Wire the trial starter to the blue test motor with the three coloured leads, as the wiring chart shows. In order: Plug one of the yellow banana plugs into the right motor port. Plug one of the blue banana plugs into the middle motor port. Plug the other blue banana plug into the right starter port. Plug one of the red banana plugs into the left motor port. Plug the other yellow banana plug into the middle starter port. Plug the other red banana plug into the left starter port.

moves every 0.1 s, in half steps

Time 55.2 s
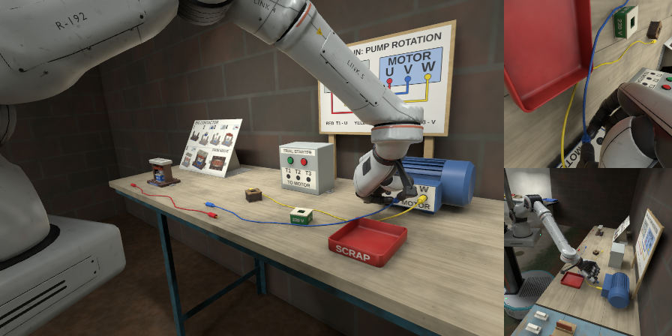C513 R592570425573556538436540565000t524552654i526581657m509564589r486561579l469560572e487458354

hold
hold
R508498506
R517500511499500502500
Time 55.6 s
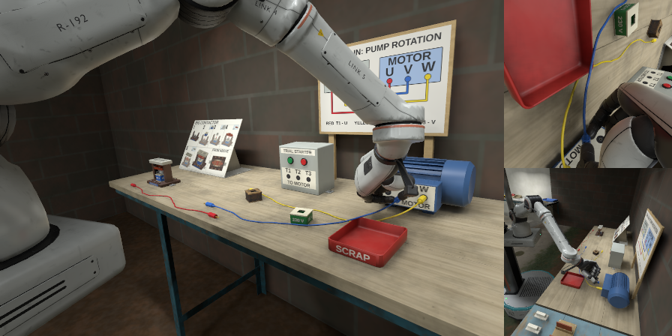C513 R594570426573556538436540565000t524552654i526581657m509564589r486561579l469560572e488459355

R512500507
hold
hold
hold
R499498502
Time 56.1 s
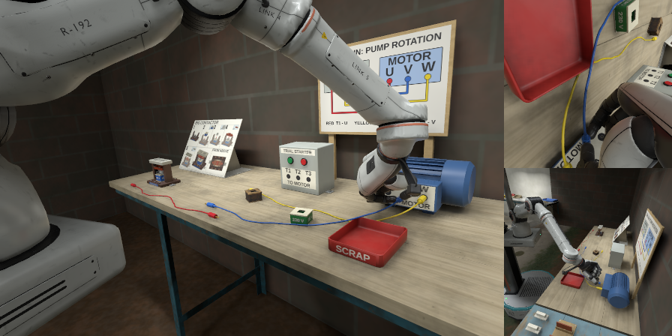C513 R595570427573557538435540565000t524552654i526581657m509564589r486561579l469560572e489461355

hold
R500498503501498498500
R500496503
R503496502
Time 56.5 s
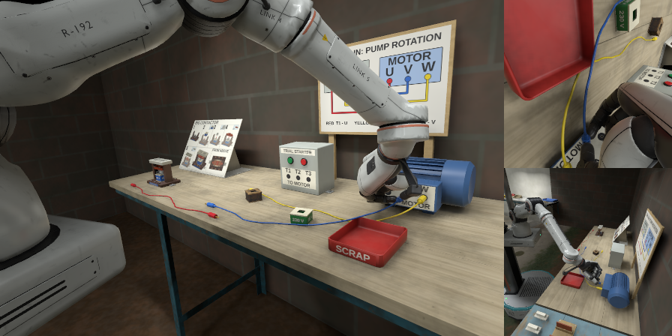C513 R596570427573556539435540565000t524552654i526581657m509564589r486561579l469560572e489462355

R503496505
hold
hold
hold
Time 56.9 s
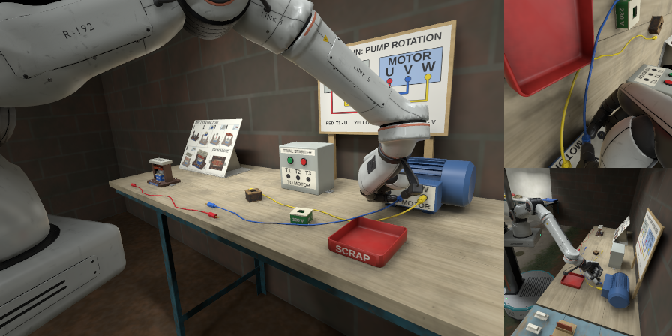C513 R596570428573556539435540565000t524552654i526581657m509564589r486561579l469560572e489463356

R500498500t501507497i501493496
R502498501i501492496
R502498504t501509496i502491496
R502496504t501510496i502490496
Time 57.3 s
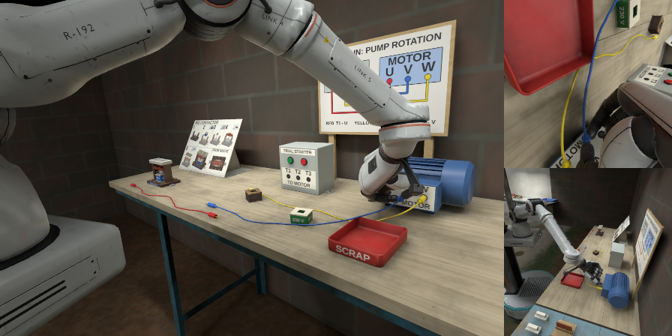C513 R597570428573556539435540565000t524552654i526581657m509564589r486561579l469560572e489463356

R502496504t501512495i502488494
R502496504t502514494i503486493
R505494507t502516493i503485492
R508494509t502518491i503483490
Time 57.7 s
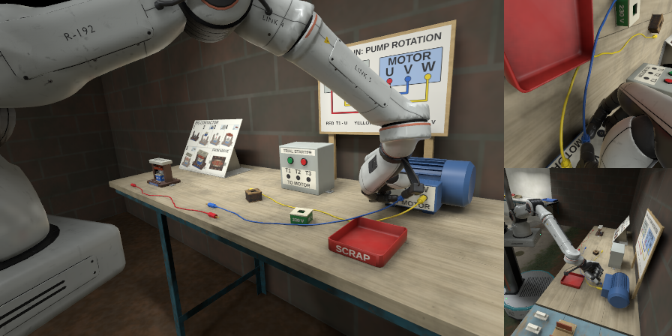C513 R597570429573556539435540565000t524552654i527581657m509564589r486561579l469560572e490464356

R510496510t502519490i502481489
R511492512
R514494514
R513498513t502519491
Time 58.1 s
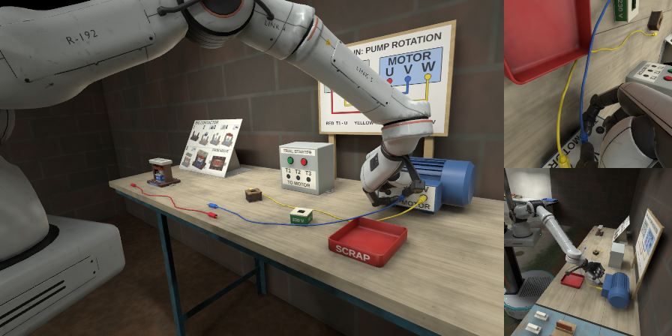C513 R599569431573557539435540565000t525552653i536579656m509564589r486561579l469560572e490466357

hold
R511498509i494484491
hold
hold
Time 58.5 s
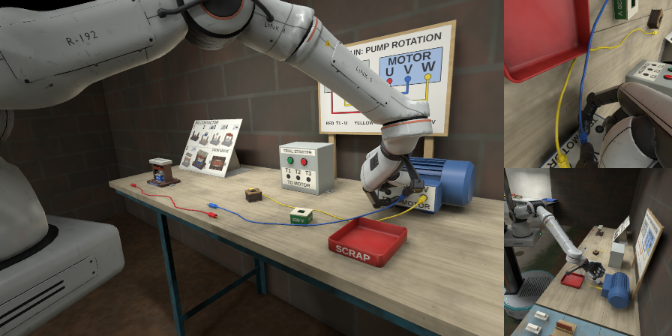C513 R599569431573557538435539565000t525552654i539578655m509564589r486561579l469560572e490466357

R506500502t502515493i491489495
R501500498t501505498i494495499
R501498498t501499500i502499500
R501498498t502498500i506500500
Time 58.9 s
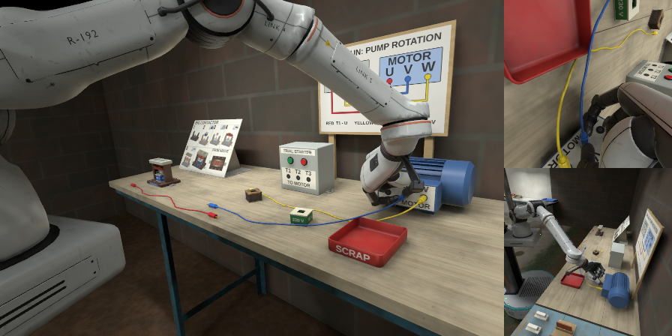C513 R599570431573556538435540565000t523551654i536580655m509564589r486561579l469560572e490466357

R499500494500500500500t501498500
R495504491t501497500i502501500
R492504488t500497500i497503500m500499505r500498503l501498503
R492504488t500497500i490506501m500498510r500498505l500498505
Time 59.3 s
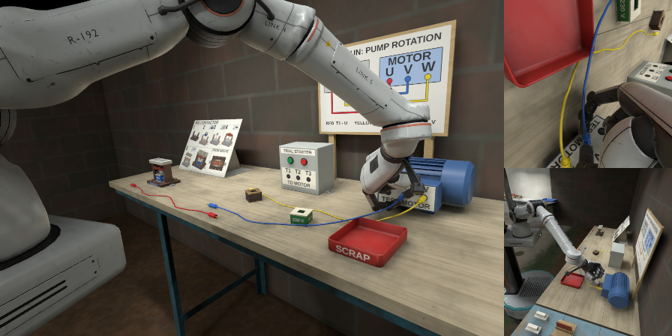C513 R599571430573556538435540565003t525548654i540582655m509564590r486560580l469559573e490465356

R492502494t500499500i492504501m500499508l500498504
Ri495502501m500499507r500499503
Ri496501500m499499505r500499503l501500502
Rm499499505l501500502
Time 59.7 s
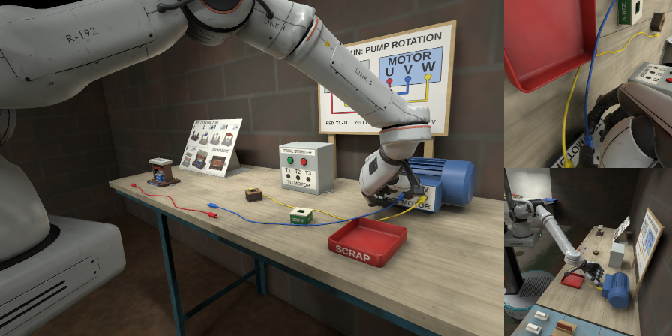C513 R598571429573556538435540565006t525547654i530586657m509562601r486558585l469557577e490465356

Rt500504501i495498500m500500505r500499509l501498508
Rt500505500i497496500
Ri499495500
R498498499t500499500i500495500r500500501
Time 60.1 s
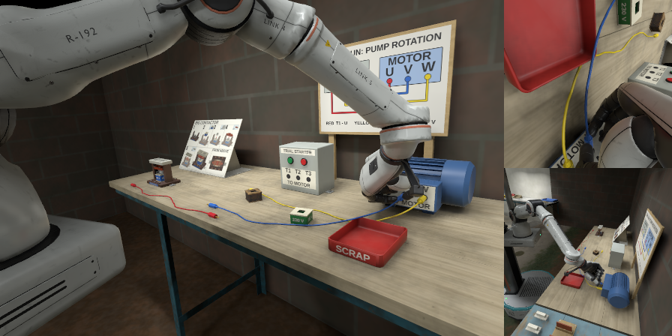C513 R598571429573556538435540565001t525550655i526583657m509562606r486557594l470555585e490465356

Rt500501499i500497499m500500499
Rt501510495i501491495m500500496r500500496l501501497
Rt502518491i503486491m500499495l501501496
Rt502519490i503484490m500500495r500500496
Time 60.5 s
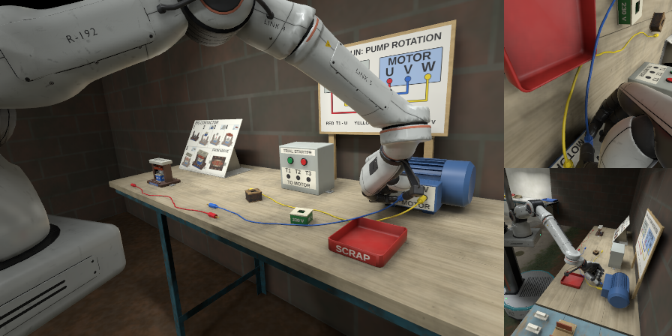C513 R598571429573556538435540565000t525551654i526581656m509561602r486557591l470556582e490465356

Rt502520491i503483491m500500495r500500496l501501496
Rm500500495r500500496
Rm500500496r500501496l501501497
Rm500500496r500501496l500501497
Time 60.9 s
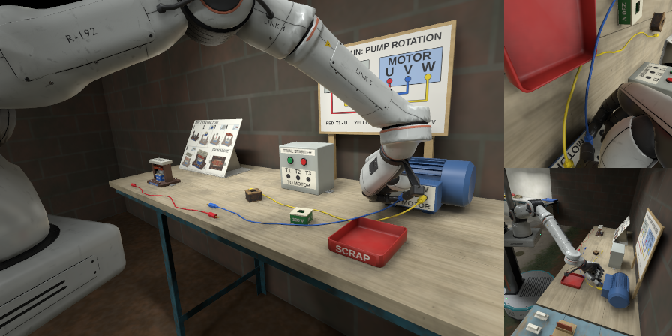C513 R598571429573556538435540565000t525552654i526581656m509561596r486557586l470557578e490465356

Rm500500496r500501496l500500497
R500498503i504482490m500500496r499501496l500501497
R502498504
R504496508m500502498r499501497l500501498
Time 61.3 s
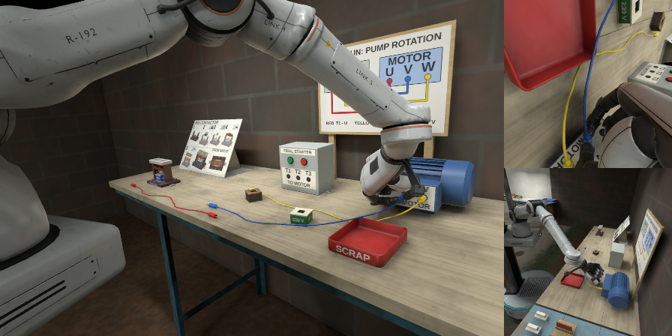C513 R598571429573556538435539565000t525552654i530581656m510562591r486558582l470558574e490465356

R505500509
R507500513m500502498r500502498l500501498
R510498516
hold
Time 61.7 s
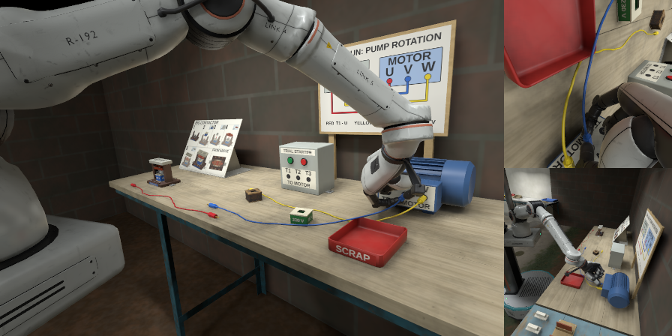C513 R599571430573557538436539566000t525552653i533580655m509564589r486560579l469560572e490467357

hold
R508498512
hold
Rt501514494i496486493
R504498508t500505498i498495498
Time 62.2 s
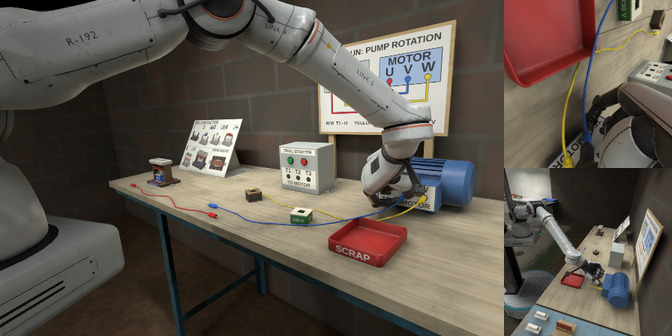C513 R599571430573556538436539566000t525552653i533579655m509564589r486560579l469560572e490467357

R498498503t500499500i501500500
R499496502i502501500
R500496500t500499500i501502500
R495498496t500499500i501502500
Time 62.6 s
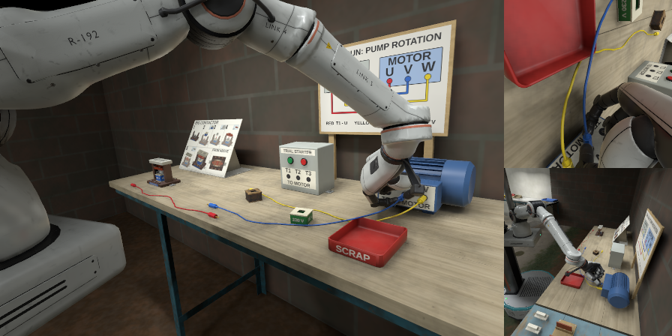C513 R599571430573556538435540565002t525549654i533581655m509564589r486560579l469560572e490466357

R491498493t500498500i500503501m500499505r500499502l501498503
R491498493t500498500i498503501
Rm500499504r500499502
Ri498501500m500499503r500499503l500499502
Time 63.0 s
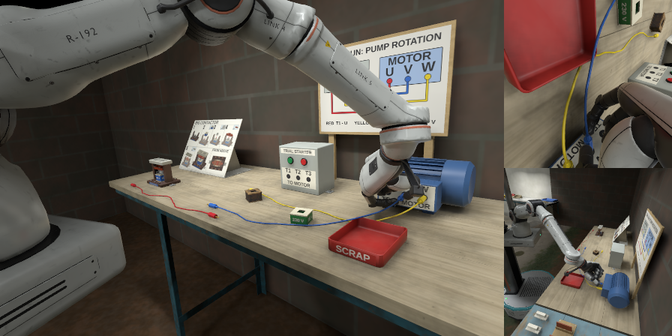C513 R598571429573556538435540565006t525547654i531585656m509563593r486559582l469558574e490465356

Ri498501501m500499506l500499502
Rt500504501i495499501m499499511r500498511l501498510
Rt500506501i496496501r500499510
Ri497495500
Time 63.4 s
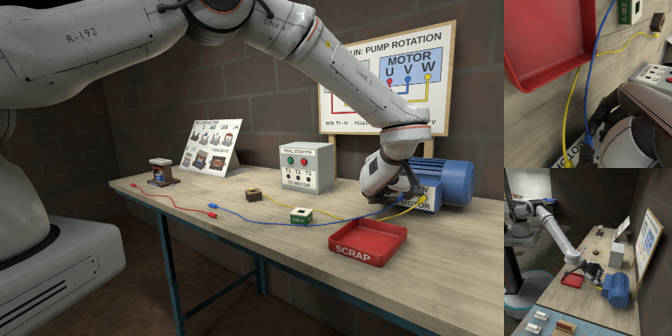C513 R598571429573556538435540565002t525550655i526584657m509561604r486557592l470555583e490465356

Rt500499500i500495500
Rt500503498i500496498l500500499
Rt501511494i502490493m500501497r500500496l500501497
Rt502519491i503484490m500500495l501500496
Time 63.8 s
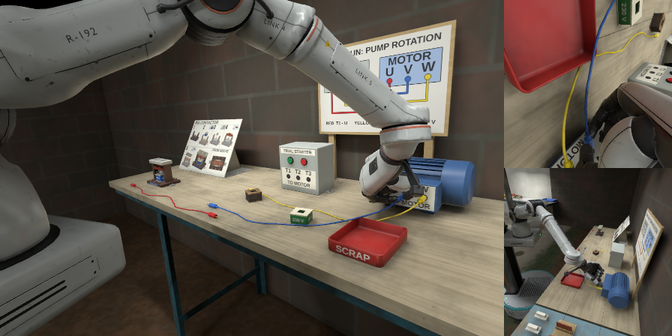C513 R598571429573556538435540565000t525550655i526581657m509561605r486557593l470555584e490465356

Rt502519490i503483490r500500496l501501496
Rt502520490m500500495r500500496l501501496
Rm500500496r500500496
Rm500500496r500501496l500501497
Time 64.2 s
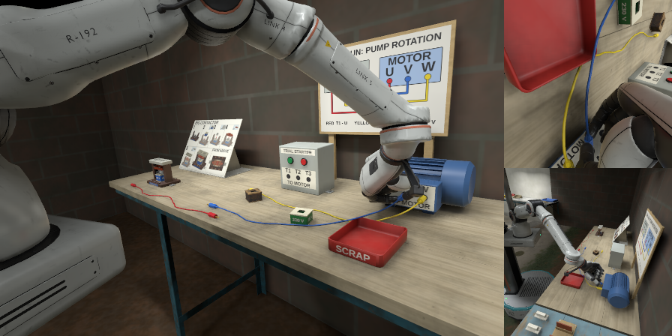C513 R598571429573556538435540565000t525551654i526581656m509562597r486557587l470557578e490465356

Rm500500496r500501496l500501497
R500498500m500500496r499501496l500501497
R500498503m500500496r499501496l500501497
R502496504i504482490m500501496l500501497
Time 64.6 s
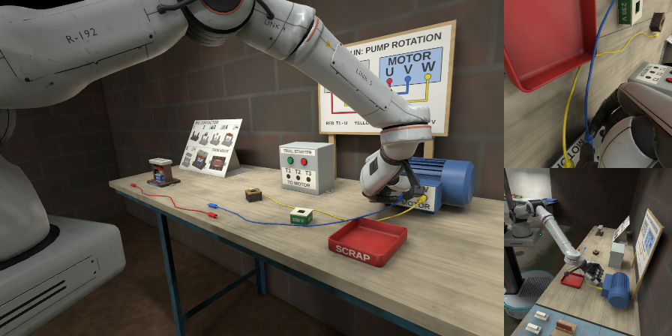C513 R598571429573556538435539565000t525551654i526581656m509562593r486558583l470558575e490465356

R505496507
R510496510m500502498r500502499
R510498513
R510496516
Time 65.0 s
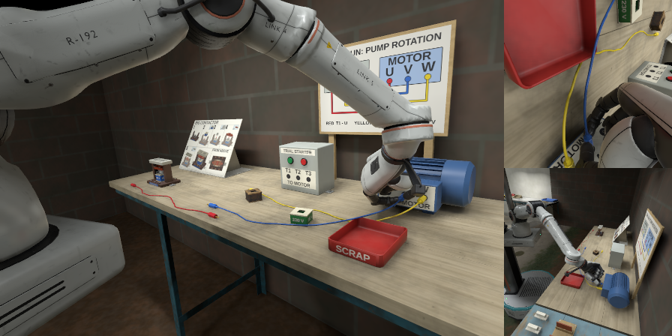C513 R599571430573557538435539565000t525551653i530580655m509564589r486560580l469559573e490466356

R510496516t502519492r499502499
hold
hold
R503498505
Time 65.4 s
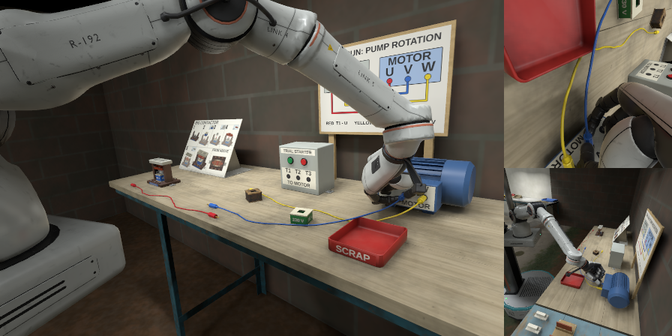C513 R600571431573556538435539565000t524552654i530580656m509564589r485561580l469559572e491468357

hold
hold
R504498508
R507498511
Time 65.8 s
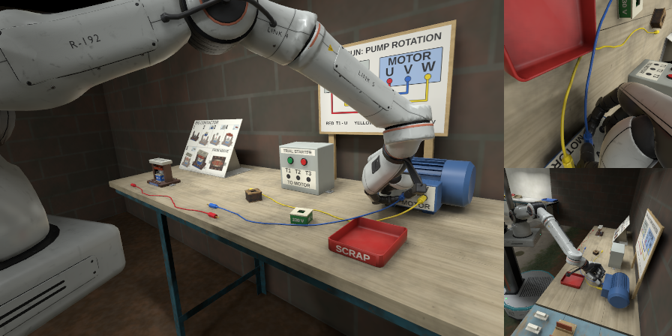C513 R600571431573556538435539565000t524552654i530580656m509564589r485561580l469559572e491468357

hold
hold
R502496504
R497496500
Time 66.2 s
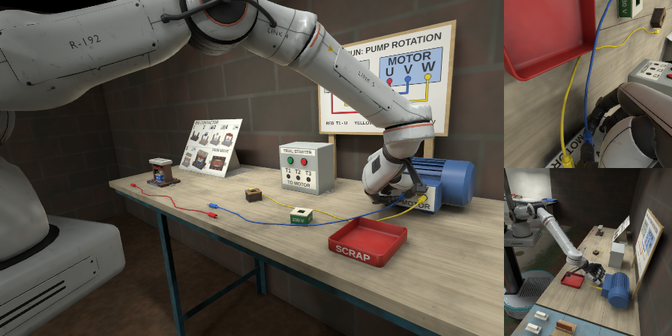C513 R600571431573556538435539565000t524552654i530580656m509564589r485561580l469559572e491468357

R496498499
R494498498
hold
hold
Rt503515493i499486492
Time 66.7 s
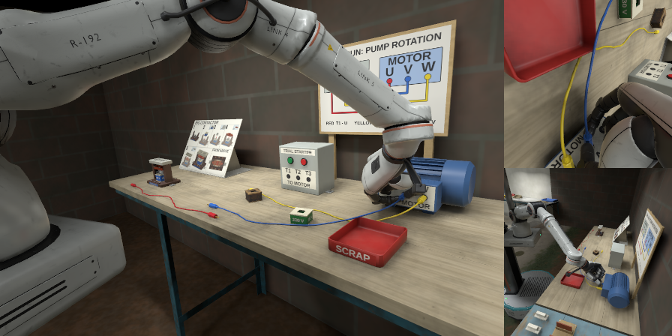C513 R600571431573556538435539565000t524552654i530580656m509564589r485561580l469559572e491467357

Rt501505498i499495498
R497496498t501500500i501500500
R498494499t501499500i503501500
Rt500498500i501502500
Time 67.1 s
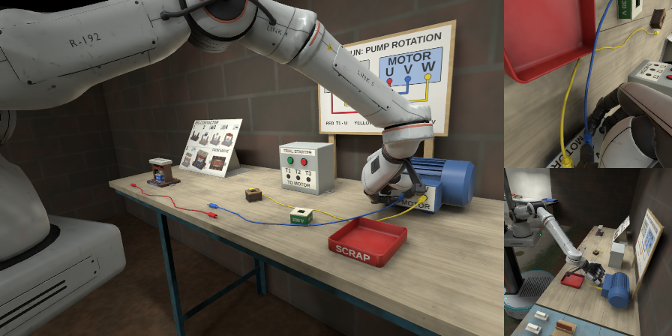C513 R600571431573556538435539565002t524550655i529582657m509564589r485561580l469559572e491467357

Rt500498499i501502499
Rt500495500i500505500m500499503r500499502l500499502
Rt500496500i497505500m500499508r500500505
Rm500497510r500499506l501498507
